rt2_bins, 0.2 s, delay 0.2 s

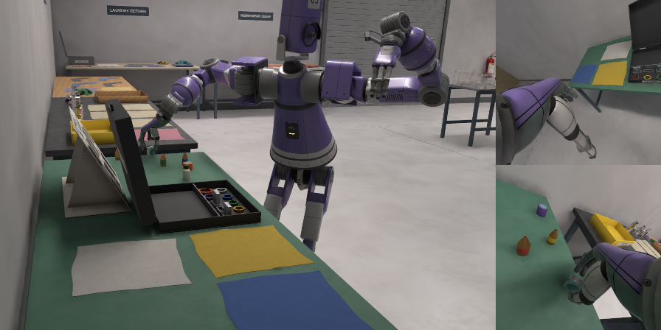R 141 -605 43, 0 0 -100, -5 -100 0, 39, tips 15 20 124, 23 74 125, 6 74 125, -10 40 66. L 351 364 383, 0 0 -100, -100 0 0, 96, tips 15 12 123, 21 -106 124, 4 -106 125, -13 -107 122. Base. Camera 1854 599 556, -88 -38 -27, -41 91 3

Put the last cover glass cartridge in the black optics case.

0 128 128 128 128 128 128 178 128 132 128 128 126 128 128 125 128 128 128 128 128 128 128 128 128 128 0 128 128 128 128 128 128 128 128 128 128 128 128 128 128 128
